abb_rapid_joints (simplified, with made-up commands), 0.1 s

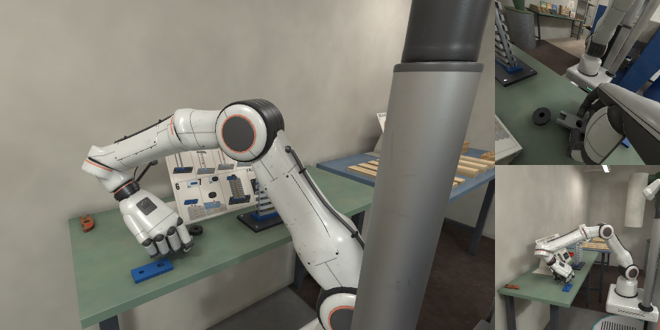R joints -32 30 83 -56 133 152, 493 182 3, 15 -29 -94, -95 -31 -5, 14, tips 25 41 154, 26 91 156, 9 62 98, -13 57 88, -30 56 79. Torso joints 274. Base. Camera -156 380 451, 79 -53 -30, -55 -84 2
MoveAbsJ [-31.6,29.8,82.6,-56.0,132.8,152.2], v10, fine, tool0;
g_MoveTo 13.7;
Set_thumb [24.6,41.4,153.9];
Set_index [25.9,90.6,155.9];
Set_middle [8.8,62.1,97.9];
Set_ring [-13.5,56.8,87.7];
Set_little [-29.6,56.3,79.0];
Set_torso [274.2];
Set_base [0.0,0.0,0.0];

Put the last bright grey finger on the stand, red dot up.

MoveAbsJ [-31.6,27.6,81.2,-60.8,138.1,146.6], v200, fine, tool0;
g_MoveTo 0.0;
Set_thumb [25.6,54.4,149.9];
Set_index [26.9,76.6,149.9];
Set_middle [8.8,62.1,93.9];
Set_ring [-14.5,57.8,83.7];
Set_little [-29.6,57.3,76.0];
Set_base [-0.2,0.0,0.0];
